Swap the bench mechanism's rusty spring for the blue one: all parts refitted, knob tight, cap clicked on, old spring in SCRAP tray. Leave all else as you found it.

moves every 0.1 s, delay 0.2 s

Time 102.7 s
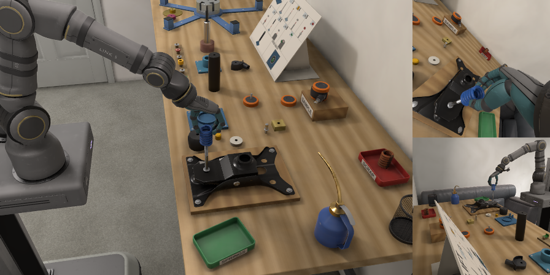C540 R500655446501600501600499505028t513517605i520557605m505557605e402577446

hold
hold
hold
R501512500
R501524500
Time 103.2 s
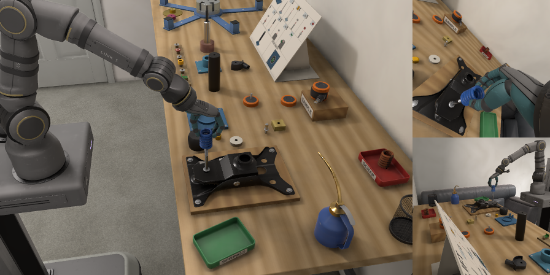C540 R500657445501600501600499505028t513517605i520557605m505557605e403578447

R501535500
R500538500
R500539499
R500537499
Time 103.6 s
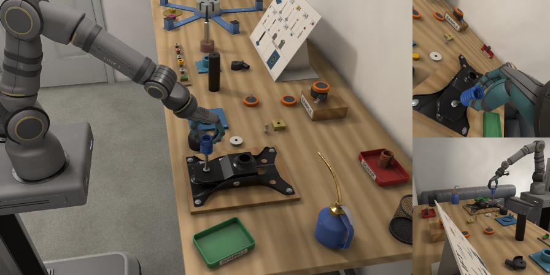C540 R501662446501600501600499505028t513517605i520557605m505557605e407579448

R500529499
R500519500t500511498i499494499m500494498
R500510500t500504500i500498500m500498500
R500506500t500499500i500501500m500501500
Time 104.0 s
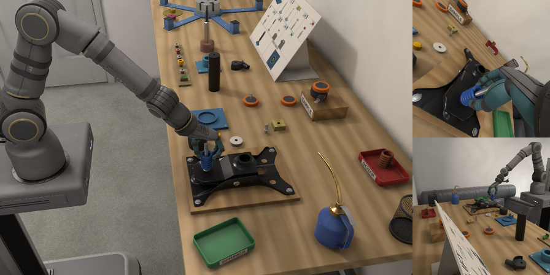C540 R501676446501600501600499505028t513517605i520557605m505557605e414581447

Rt500499500i500501500m500501500
Rt500499500i500502500m500502500
Rt500498500i500503500m500503500
Rt500495500i500507500m500507500
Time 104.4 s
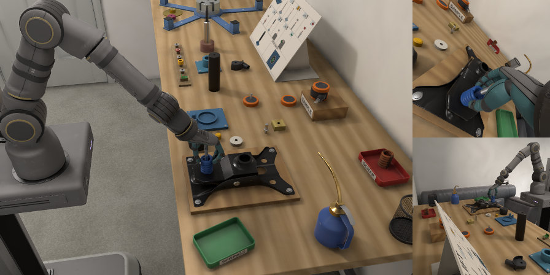C540 R501681446501600501600499505031t512515605i520558606m505559606e416582445

Rt500493500i500509500m500509500
Rt500496500
hold
R500498500
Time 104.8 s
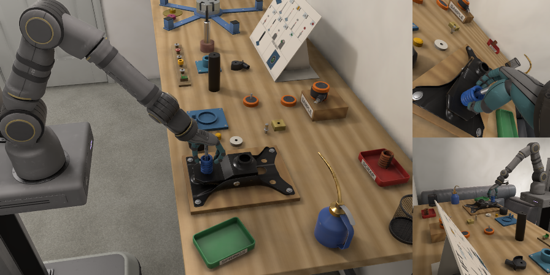C540 R501681446501600501600499505039t512512605i521563606m505564606e416582445

R500486499t500495500i499507500m500506500
R500472499
R500459500
R501452501e475492510
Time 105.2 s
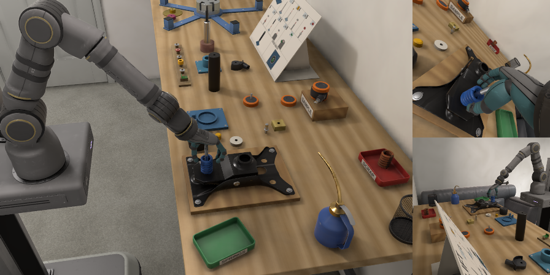C540 R501680446501600501600499505048t512509605i521569606m505569606e415582446

R504451506
R509456515500498501500
R517471530499496501500
R525486544499495500500
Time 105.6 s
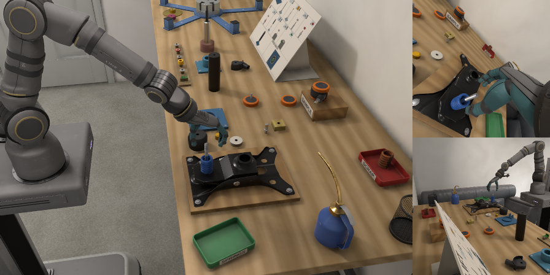C540 R501663446501600501600499505058t512504605i520575606m505574606e406579449

R530496554500494500500
R531500557500494500500
R530505557501493500500
R529511555500493499500
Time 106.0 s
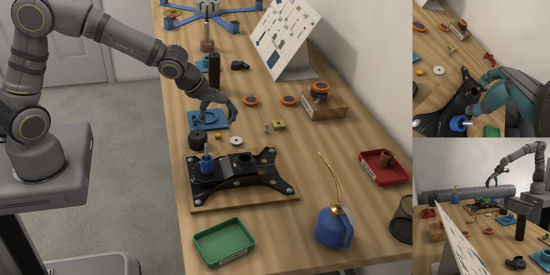C540 R509656460500600500599500510058t512504605i520575606m505575606e410581456

R527522550501493499500
R524534544501492499500
R519547532501492500500
R513556521500492500500
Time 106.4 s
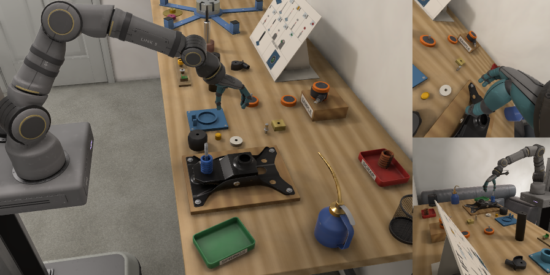C540 R519659480500600500598500519058t512504605i520575606m505575606e419590465

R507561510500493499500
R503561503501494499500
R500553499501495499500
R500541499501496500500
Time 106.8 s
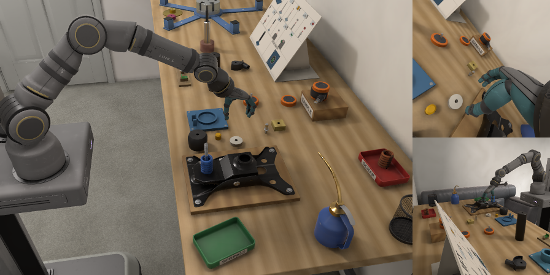C540 R525678490500600500596500529058t512504605i520575606m505575606e430600468

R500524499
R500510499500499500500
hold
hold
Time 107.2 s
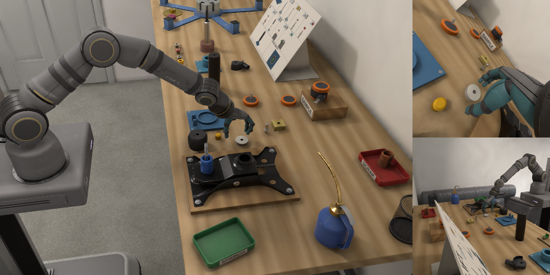C540 R525694490500600501594500534058t512504605i520575606m505575606e436606465

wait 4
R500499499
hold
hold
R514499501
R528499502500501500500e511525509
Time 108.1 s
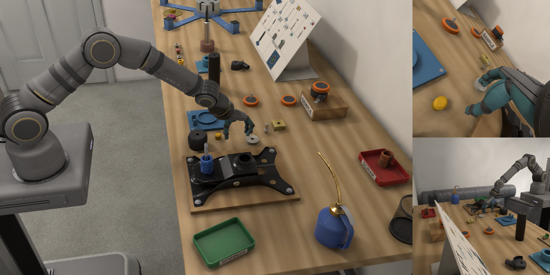C540 R525695490500600500594500534058t512504605i520575606m505575606e436606465

R536501503e515535510
R533501504500501500500
R521501503500501499500
R510500501
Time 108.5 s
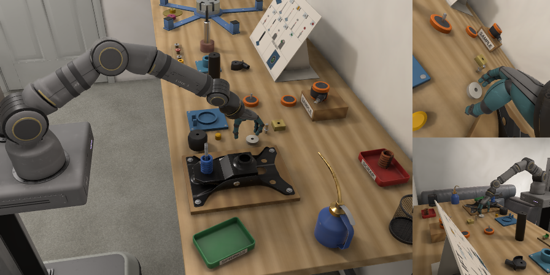C540 R534695491500600500594500533058t512504605i520575606m505575606e440613467

hold
hold
hold
R500506500
R500513500t501501500i500499500m500497500
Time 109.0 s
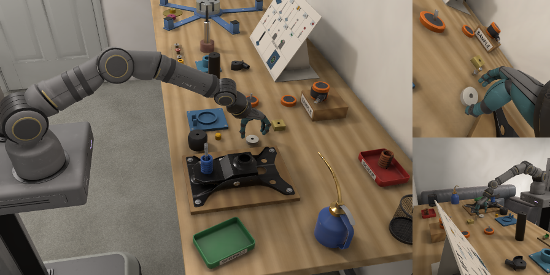C540 R538695492500600500595500532058t512504605i520575606m505575606e442619468

R500517500t501503500i500496500m500495500
R501515499
R501510499t500503500i500496500m500495500
Rt500503500i500496500m500495500
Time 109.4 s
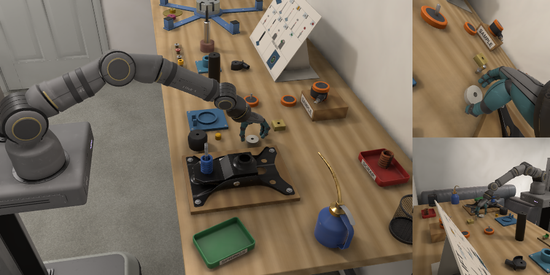C540 R538700492500600500595500532054t513506605i520573606m505571606e443621468

Rt500503500i500496500m500494500
Rt500503500i500496500m500494500
Rt500504500i500495500m500494500
Rt500504500i500495500m500494500
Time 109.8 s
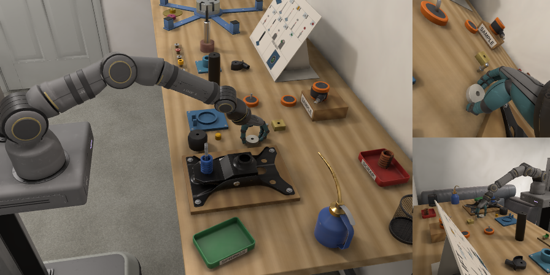C540 R538701492501600500595499532045t513509605i520568606m505565606e444623468

Rt500504500i500494500m500494500
Rt500499500i500494500m500499500
Ri500494500
Rt500504499i500499499m500497498
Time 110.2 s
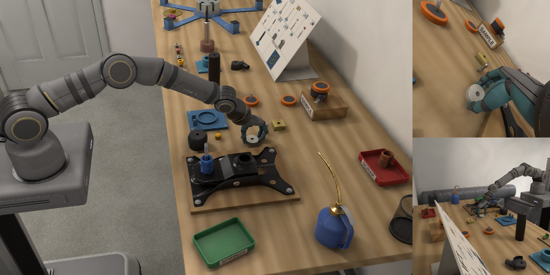C540 R538701492501600500595499532037t513511605i520562606m505560606e444623468

Rt500511499i500498499m500494498
Rt501513498i500497499m500494498
hold
R500497499i499495499m500494498
R500485499500501500500m500493498
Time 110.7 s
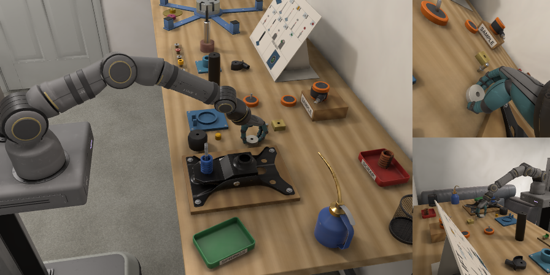C540 R538701492501600500595499532035t513512605i520560605m505559605e444623468

R500469499500502500500t500511499
R500452499500503500500
R499441499500504500500t500512498
R497436496500505500500t500513498i500495499
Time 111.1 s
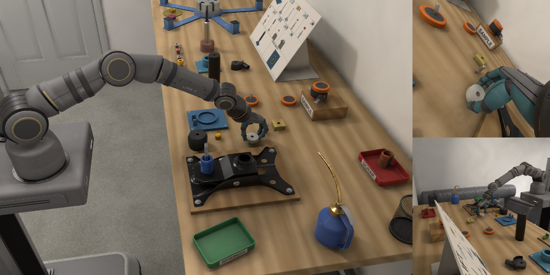C540 R538697492500600500595500531034t513512604i520560605m505559605e442620468

R494435492500506500500
R487439483500506500500m500493498
R479446474500506501500t500514498i499494499m500492498
R471459463500507501500t500515498
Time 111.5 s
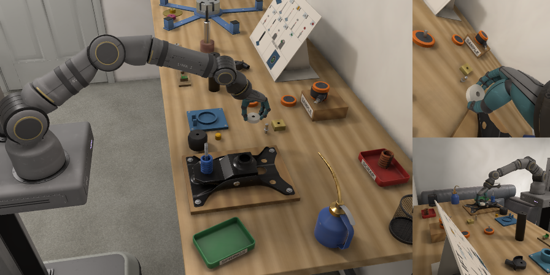C540 R537675491501600500597499526034t513513604i520560605m505559605e437610469

R464472456500507501500
R460485451500506500500
R458494449500505500500e464466480
R458499448500505501500
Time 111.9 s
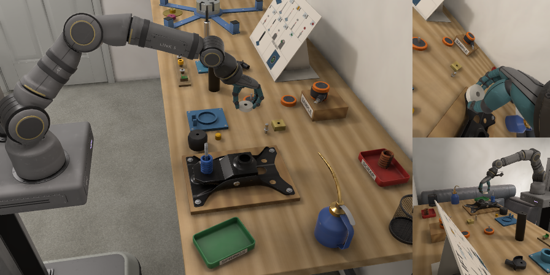C540 R530660481501600500598499518034t513513604i520560605m505559606e426595466

R458501448500505501500
R459501448500504501500
R461503450499504501500
R469510461499505501500
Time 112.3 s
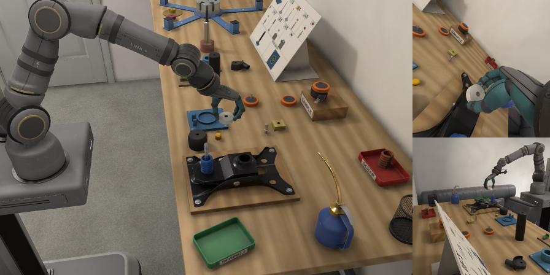C540 R513657461501600501599499511034t513513605i520560605m505559606e413583457

R479516474499504501500
R490514487
R497508494500501500500
R500502498500501500500
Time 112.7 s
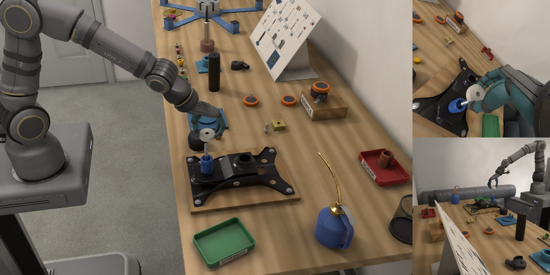C540 R501660447501600501600499505034t513513605i520560605m505559606e405578449

hold
hold
hold
hold
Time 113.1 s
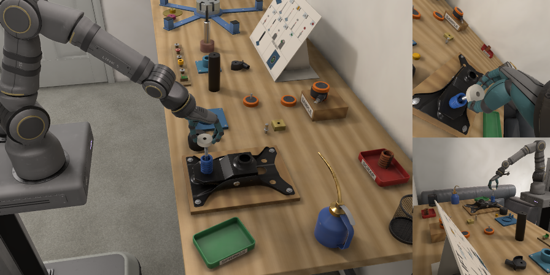C540 R500662445500600501600500504034t513513605i520560605m505559606e405578448

hold
R501500500
hold
hold
R501500500
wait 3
R502503500
R503505500
R503508500
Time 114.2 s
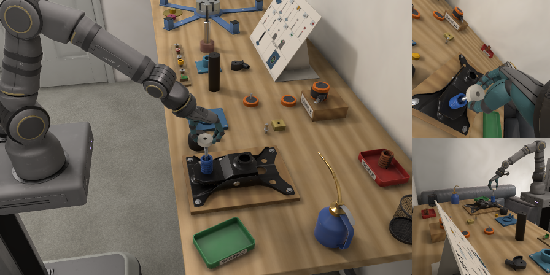C540 R500662446500600500600500504034t513513605i520560605m505559606e405578449

R501508500
R500507499t501514498m500491497
R500503499
hold
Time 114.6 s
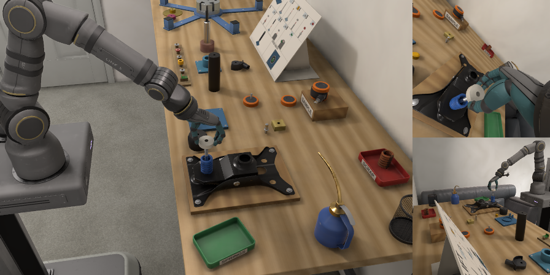C540 R501665446500600500600500504034t513513605i520560605m505559606e407579449

hold
R500508500
R501516500
R501523500
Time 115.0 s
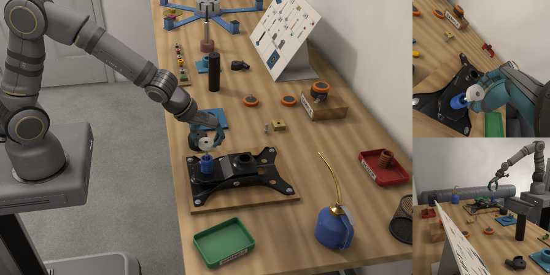C540 R501666446500600500600500504034t514513605i520560605m505559606e407579449

R501524499
R500520499
R500514499t501511499i499495499m500493498
R500508500t500504500i500498500m500498500
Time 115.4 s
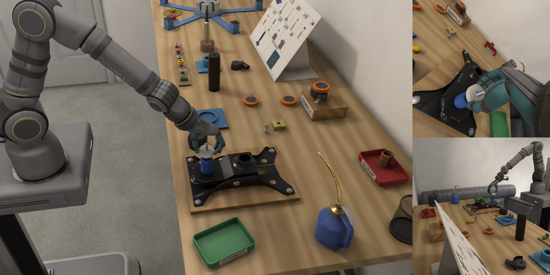C540 R501673446500600500600500504034t514513605i520560605m505559606e411580449

R500505500t500499500i500501500m500501500
Rt500499500i500502500m500501500
Rt500499500i500502500m500502500
Rt500498500i500503500m500503500
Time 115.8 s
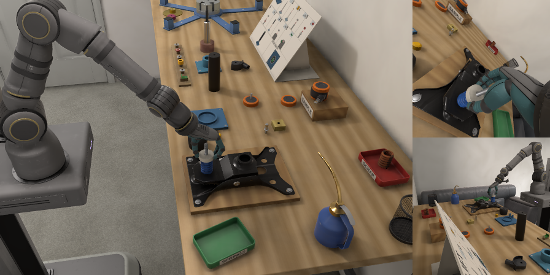C540 R501677446500600500600500504037t514511605i520561605m505560606e414581448

Rt500495500i500507500m500507500
Rt499493500i500510500m500512500
Rt499496500
Rt499499500m500505499
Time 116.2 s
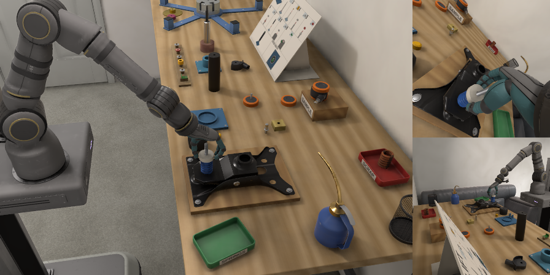C540 R501677446500600500600500504046t514508605i520566605m505565606e414581448

R500498500500499500500t500499500i500504500m500504499
R500487500500495500500t500494500i500508500m500508500
R500474500500491500500t500488500i500513500m500513500
R501461499500487500500
